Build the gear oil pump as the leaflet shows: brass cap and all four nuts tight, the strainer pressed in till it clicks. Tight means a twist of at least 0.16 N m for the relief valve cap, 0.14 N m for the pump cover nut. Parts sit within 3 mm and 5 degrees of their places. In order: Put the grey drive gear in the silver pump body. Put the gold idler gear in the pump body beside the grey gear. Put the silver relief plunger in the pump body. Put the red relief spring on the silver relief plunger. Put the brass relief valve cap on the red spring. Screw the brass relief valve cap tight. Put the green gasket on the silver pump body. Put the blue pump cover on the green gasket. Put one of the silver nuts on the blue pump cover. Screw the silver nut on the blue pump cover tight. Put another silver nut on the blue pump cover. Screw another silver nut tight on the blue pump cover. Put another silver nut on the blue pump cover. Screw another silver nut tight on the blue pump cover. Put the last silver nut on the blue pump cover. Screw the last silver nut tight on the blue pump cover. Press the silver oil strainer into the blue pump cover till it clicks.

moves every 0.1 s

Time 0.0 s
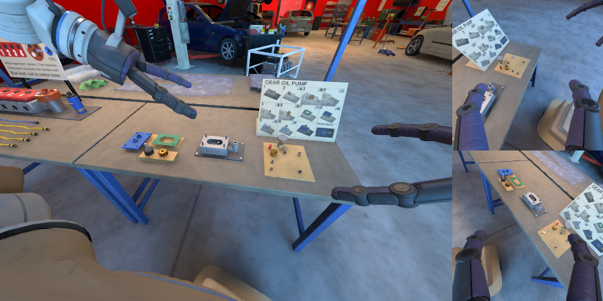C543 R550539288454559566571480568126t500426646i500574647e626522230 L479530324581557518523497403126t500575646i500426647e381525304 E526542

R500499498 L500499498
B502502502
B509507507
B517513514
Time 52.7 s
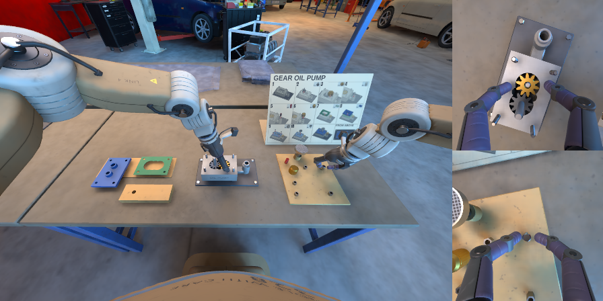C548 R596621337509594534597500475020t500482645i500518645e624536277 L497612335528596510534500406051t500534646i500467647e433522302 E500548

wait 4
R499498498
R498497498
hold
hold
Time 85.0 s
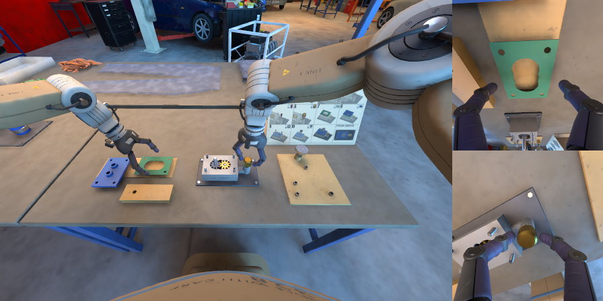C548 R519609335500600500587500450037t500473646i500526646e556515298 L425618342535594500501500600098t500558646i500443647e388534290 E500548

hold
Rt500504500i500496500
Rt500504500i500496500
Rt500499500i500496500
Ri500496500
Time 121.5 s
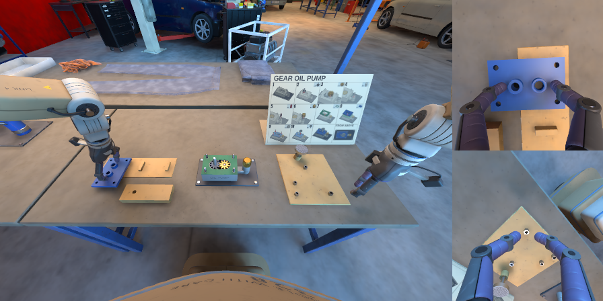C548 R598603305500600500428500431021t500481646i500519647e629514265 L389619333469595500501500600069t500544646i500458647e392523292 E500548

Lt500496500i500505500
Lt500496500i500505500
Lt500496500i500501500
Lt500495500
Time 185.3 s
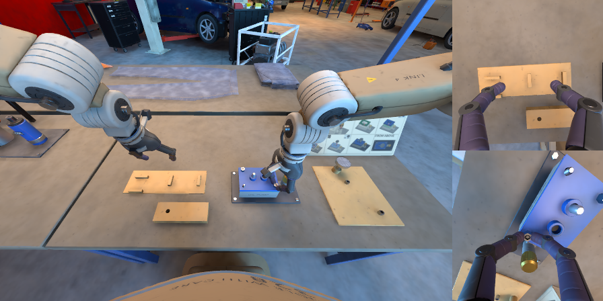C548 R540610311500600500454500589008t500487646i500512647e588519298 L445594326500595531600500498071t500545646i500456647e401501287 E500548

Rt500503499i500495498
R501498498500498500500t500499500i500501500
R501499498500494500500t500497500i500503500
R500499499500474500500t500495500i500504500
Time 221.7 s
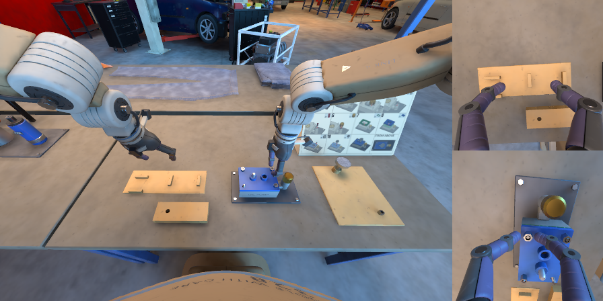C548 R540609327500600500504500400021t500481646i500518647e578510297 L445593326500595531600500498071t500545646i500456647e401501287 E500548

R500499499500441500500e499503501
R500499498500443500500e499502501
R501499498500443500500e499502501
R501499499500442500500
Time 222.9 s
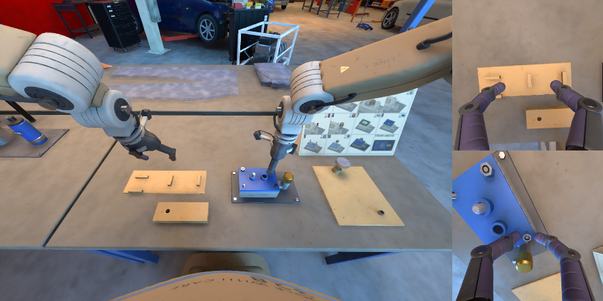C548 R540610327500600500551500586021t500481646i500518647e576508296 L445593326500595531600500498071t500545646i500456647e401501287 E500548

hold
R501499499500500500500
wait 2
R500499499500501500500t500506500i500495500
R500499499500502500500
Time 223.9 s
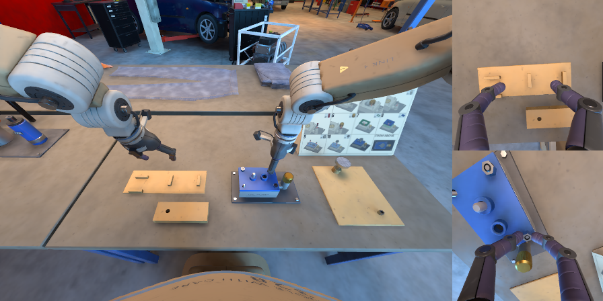C548 R540609327500600500549500587011t500485647i500513647e575508296 L445593326500595531600500498071t500545646i500456647e401501287 E500548

R500499499501525500500t500506498i500495498
R500499498500546501500t500511496i500490495
R500499498500555501500t500514494i500485492
R501499499500557500500i500484492
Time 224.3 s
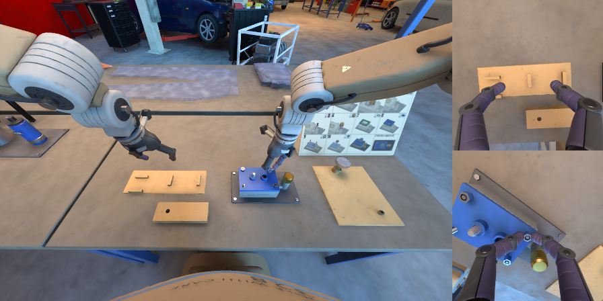C548 R540610327500600500584500554009t500487646i500512647e578511297 L445593326500595531600500498071t500545646i500456647e401501287 E500548

R501498499500558500500i500483492
R501498499500559500500t500512495
R500499499500559500500e502510503
R500498499500557500500
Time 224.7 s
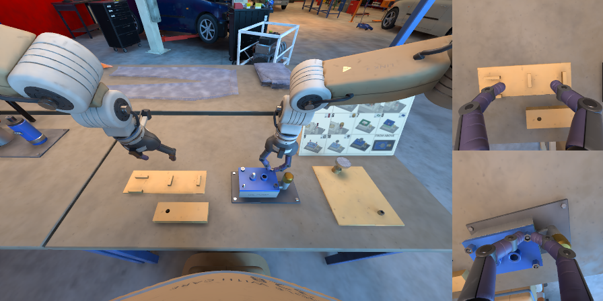C548 R540610327500600500592500460008t500487646i500512647e581516299 L445593326500595531600500498071t500545646i500456647e401501287 E500548

R500498499500558500500
R500498499500557500500
R500498499501558500500e499506502
R500498499501558500500e498499500
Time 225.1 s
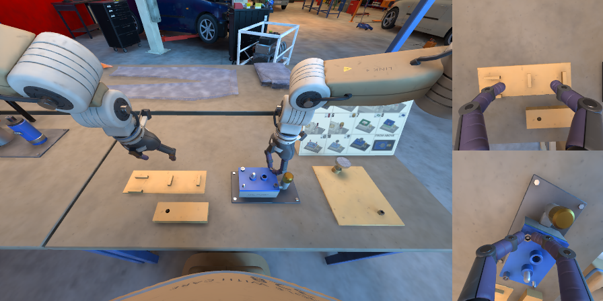C548 R540610327500600500528500404008t500488646i500512647e582519300 L445593326500595531600500498071t500545646i500456647e401501287 E500548

R500498499500559500500e498499500
R500498499500558500500e497502501
R500498499500558500500e498502501
R500498499500558500500e499499500
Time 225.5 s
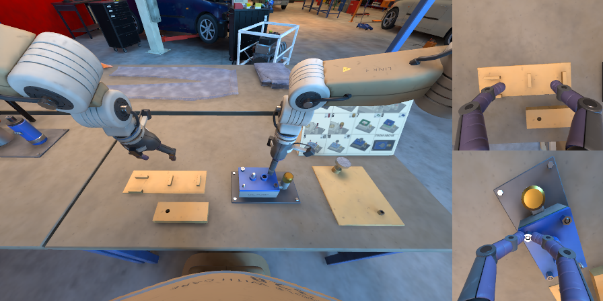C548 R540610327500600500443500418008t500488646i500512647e582519300 L445593326500595531600500498071t500545646i500456647e401501287 E500548

R500498499500557500500e498499500
R500498499500558500500e500500500
R500498500501559500500e498502501
R500498500501558500500e498502501
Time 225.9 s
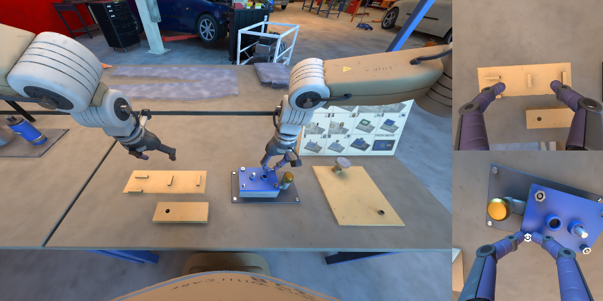C548 R540610327501600500400501491008t500488646i500512647e582519300 L445593326500595531600500498071t500545646i500456647e401501287 E500548

R501498499500558501500e499500500
R501498499500558501500e499500500
R501498500500558500500e500500500
R501498500500555500500e499499500
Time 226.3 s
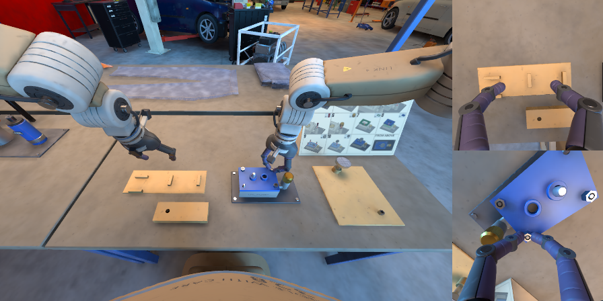C548 R540609327500600500430500571008t500488646i500512647e582519300 L445593326500595531600500498071t500545646i500456647e401501287 E500548

R501498499501533500500
R501498499501512500500
hold
hold
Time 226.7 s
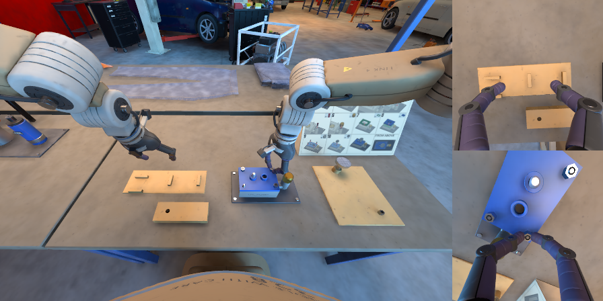C548 R540609327500600500454500589008t500488646i500512647e582519299 L445593326500595531600500498071t500545646i500456647e401501287 E500548

R501498500500499500500t500509497i500487495
R501498500500498500500t500503499i500495498
Rt500499500i500501500
R501499499500494500500t500497500i500503500
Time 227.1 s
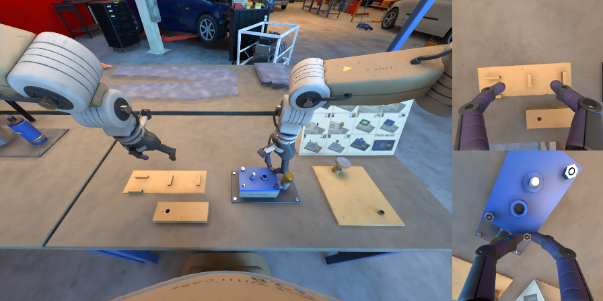C548 R540609327500600500452500588011t500486647i500513647e582519300 L445593326500595531600500498071t500545646i500456647e401501287 E500548

R501499499500474500500t500496500i500505500
R501499499500453500500t500495499i500506499
R500498498500442500500i500504500e494490498
R500498498500442500500
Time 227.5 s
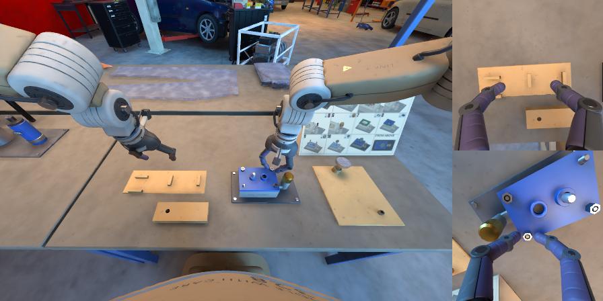C548 R540609327500600500406500535021t500481646i500518646e581516299 L445593326500595531600500498071t500545646i500456647e401501287 E500548

R500498498500441500500t500500501
R501499499500443500500t500501500e493489497
R501499499500441500500t500501500
R500498499500442500500
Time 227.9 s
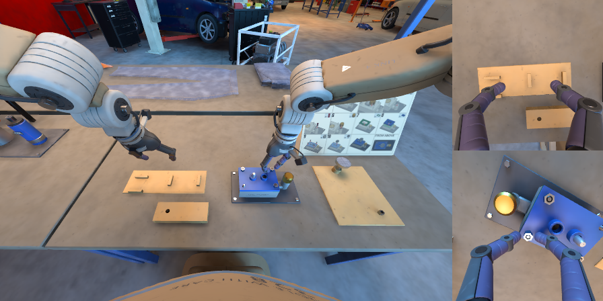C548 R540609327500600500413500450021t500481646i500518647e578511297 L445593326500595531600500498071t500545646i500456647e401501287 E500548

R500498499500442500500e497499500
R500498499501441500500e500503501
R501499498500441500500
R501498499500441500500e498501501
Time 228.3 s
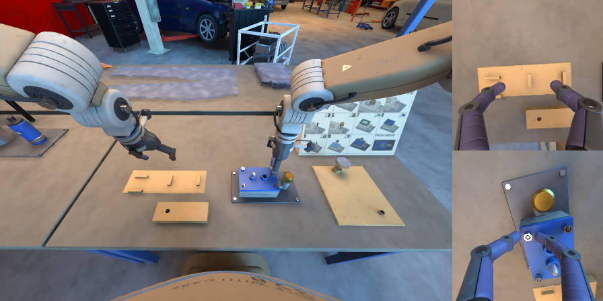C548 R540609327500600500484500401021t500481646i500518647e578510297 L445593326500595531600500498071t500545646i500456647e401501287 E500548

R500498499500442500500e500504502
R500499499500441500500
R500499499501441500500e499500500
R500498498501442500500
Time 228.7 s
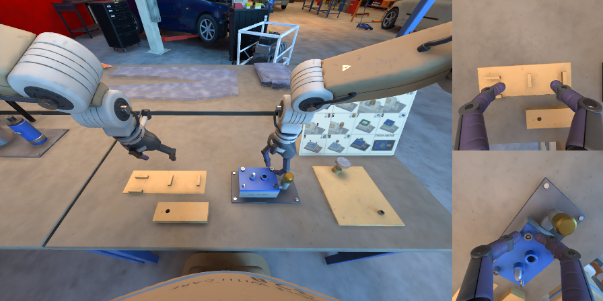C548 R540609327500600500567500426021t500481646i500518647e578510297 L445593326500595531600500498071t500545646i500456647e401501287 E500548

R501499498500442500500e499502501
R501498499500442500500e501505502
R501499499500442500500e499503501
R500499499500442500500e498502501
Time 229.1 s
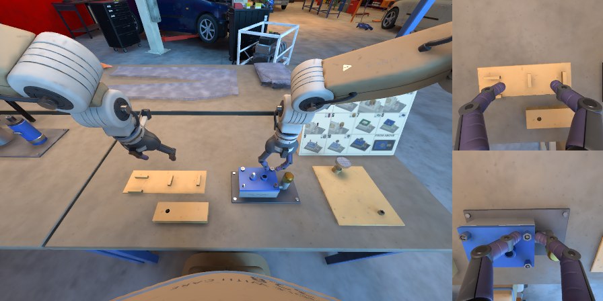C548 R540609327500600500600500494021t500481646i500518647e578510297 L445593326500595531600500498071t500545646i500456647e401501287 E500548

R500498499500441500500e498501501
R500498499500441500500e499502501
R500498499500441500500
R501499499500446500500
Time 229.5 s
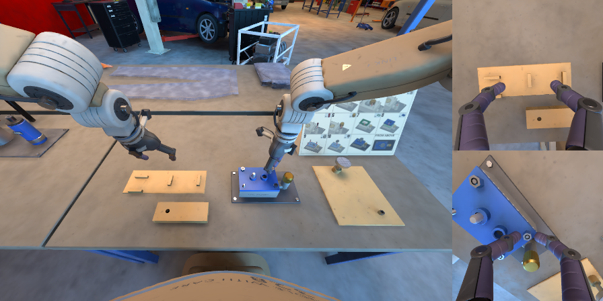C548 R540609327500600500568500574021t500481646i500518647e577510297 L445593326500595531600500498071t500545646i500456647e401501287 E500548

R501499499500466500500
hold
hold
R500498499500500500500
hold
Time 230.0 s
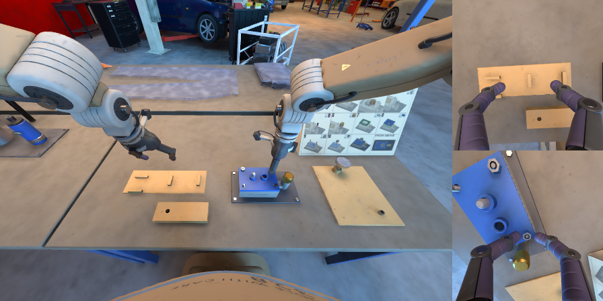C548 R540609327500600500543500590021t500481646i500518647e576508296 L445593326500595531600500498071t500545646i500456647e401501287 E500548

Rt500505500i500495500
R501499498501501500500
Rt500505500i500495500
R500499499500502500500t500505500i500494500
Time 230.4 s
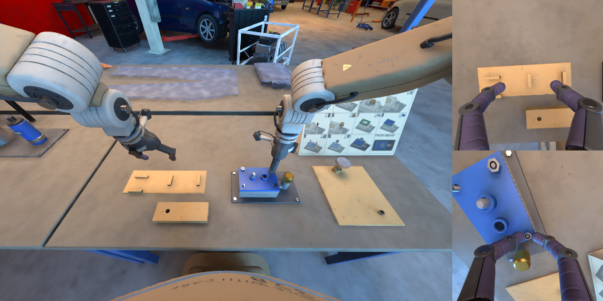C548 R540609327500600501543499590012t500486646i500514647e577508296 L445593326500595531600500498071t500545646i500456647e401501287 E500548

Rt500499500i500494500
R501499499500502500500t500501500i500499500
R501499499t500511495i500485493
R500499499500502500500t500521490i500473484
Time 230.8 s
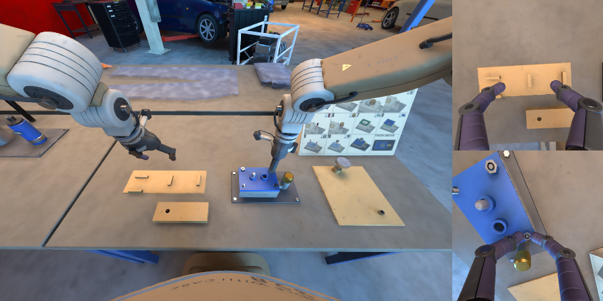C548 R540609327500600500546500589008t500487646i500511647e577508296 L445593326500595531600500498071t500545646i500456647e401501287 E500548

R500499499500506500500t500527485i500464476
R500499499500524500500
R501499499500544500500i500466478
R501502498500553501500t500518489i500471481
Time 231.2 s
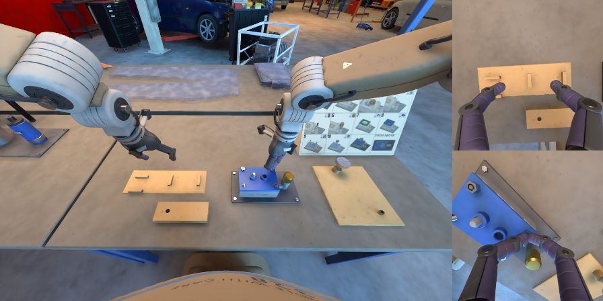C548 R540608328500600500574499568000t500494643i500506644e578510297 L445593326500595531600500498071t500545646i500456647e401501287 E500548

R500502497500556501500t500519489i500470480
R500502498500555500500
R499502498500555500500
R499502498500556500500
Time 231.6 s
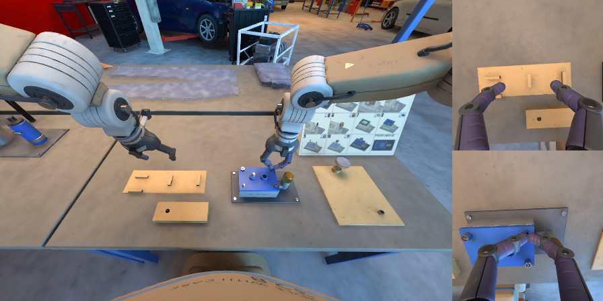C548 R540608327500600500598500481000t500494643i500507644e580514299 L445593326500595531600500498071t500545646i500456647e401501287 E500548

R499502498500556500500
R499502499500556500500
R499502499500555501500e501507502
R499502499501556501500e499502501
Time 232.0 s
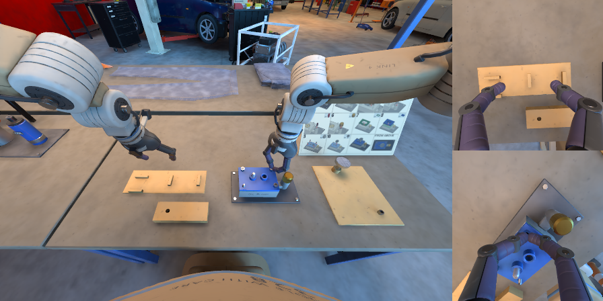C548 R540608327500600500559500420000t500493643i500507644e582518300 L445593326500595531600500498071t500545646i500456647e401501287 E500548

R499502500501556500500
R499502500500557500500e497502501
R499502501500556501500
R500502501501555500500e497502501
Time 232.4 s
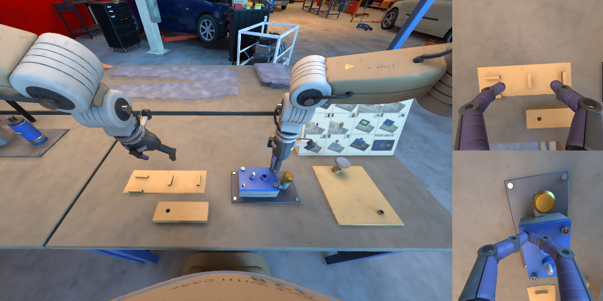C548 R540608327500600500470500404000t500494643i500507644e582519300 L445593326500595531600500498071t500545646i500456647e401501288 E500548

R500502501501557500500
R500502501500557500500e498502501
R501502501500556501500
R501502501501555500500e498499500
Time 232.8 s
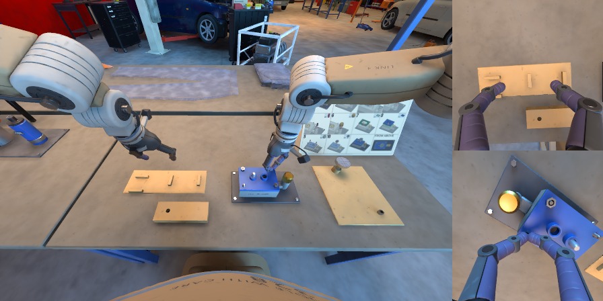C548 R540608327500600500409500459000t500493643i500507644e582519300 L445593326500595531600500498071t500545646i500456647e401501288 E500548

R501502501501556500500
R501502501501556500500e497502501
R502503501500557500500
R502503500500555500500e499503501
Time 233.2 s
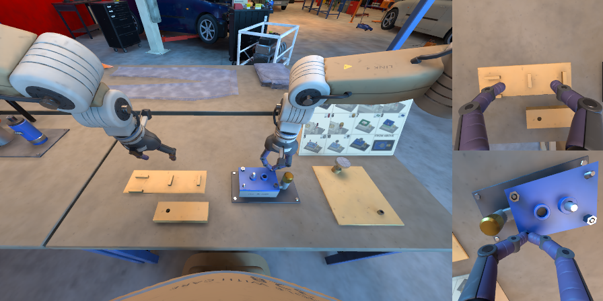C548 R540608327500600500408500540000t500493643i500507644e582519300 L445593326500595531600500498071t500545646i500456647e401501288 E500548

R502503500501551500500e499500500
R502503500501533500500
R502503499500513500500
hold
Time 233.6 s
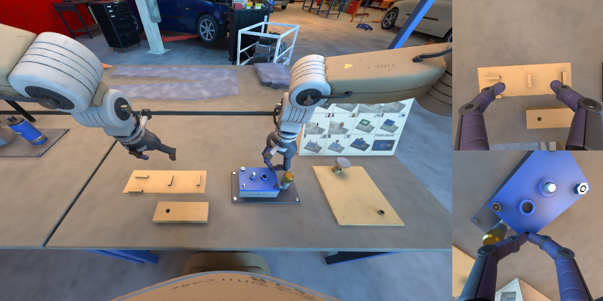C548 R540608327500600500431500572000t500492644i500507644e582519300 L445593326500595531600500498071t500545646i500456647e401501287 E500548

hold
Ri500469480
Rt500513493i500478487
Rt500500499i500496497
R502503499t500490502i500509502
Rt500488503i500512503
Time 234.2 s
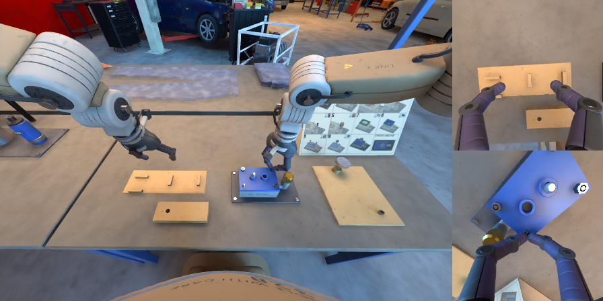C548 R540608328500600500431500572002t500491643i500509644e582519300 L445593326500595531600500498071t500545646i500456647e401501287 E500548

R502502498t500486503i500514503
Rt500486504i500508501
Rt500495501i500502500
Rt500501500
Rt500503500
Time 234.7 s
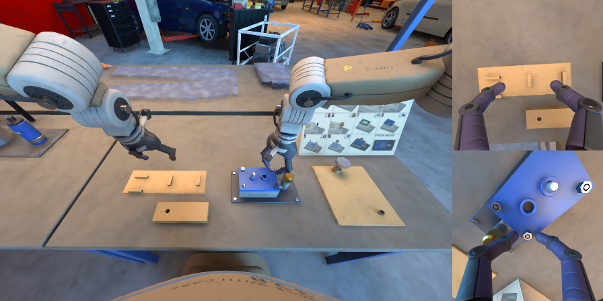C548 R540609327500600500431500572025t500478646i500519647e582519299 L445593326500595531600500498071t500545646i500456647e401501287 E500548

R501497499t500503500i500499500
R502492498500499500500
R505486497500497500500
R515480494500490500500e511480491
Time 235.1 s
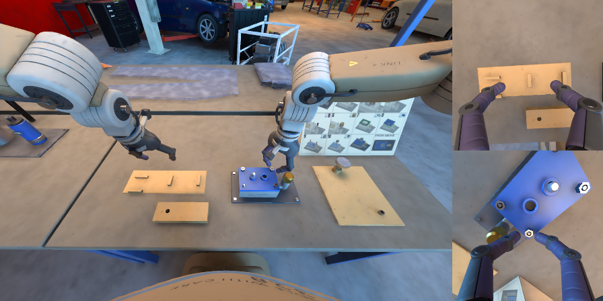C548 R541606327500600500429500571021t500481646i500519647e583517299 L445593326500595531600500498071t500545646i500456647e401501287 E500548

R526478489500482500500e520474486
R538484483500473500500e533481482
R548492480500467500500e541490480
R552501479499465500500e544501479
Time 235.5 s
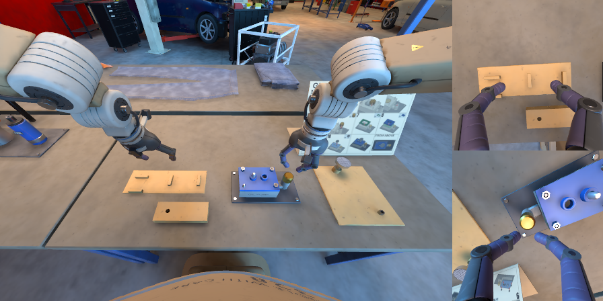C548 R556600321500600501408499540021t500481646i500519646e598509291 L445593326500595531600500498071t500545646i500456647e401501287 E500548

R553506479499463499500
R551509480500464499500
R550510480500464499500
R552512478499463499500
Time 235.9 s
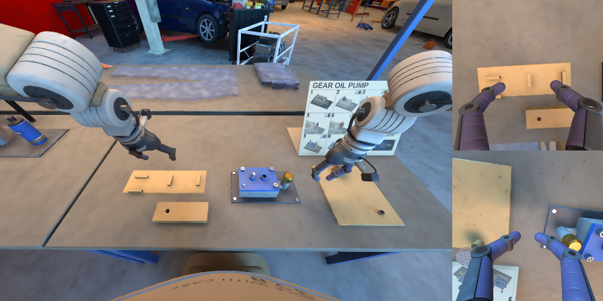C548 R579604312499600501401500486021t500481646i500519646e617512279 L445593326500595531600500498071t500545646i500456647e401501287 E500548

R552512479500463499500
R551511480500463499500
R551511480500463499500
R549511480500465499500
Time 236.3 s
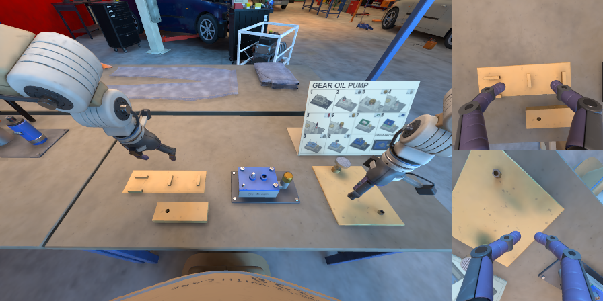C548 R599609304499600500420499440021t500481646i500519646e632520263 L445593326500595531600500498071t500545646i500456647e400501287 E500548

R547512480500465498500
R543513483500468498500
R538513485500472499500e511524477
R528510488500480499500
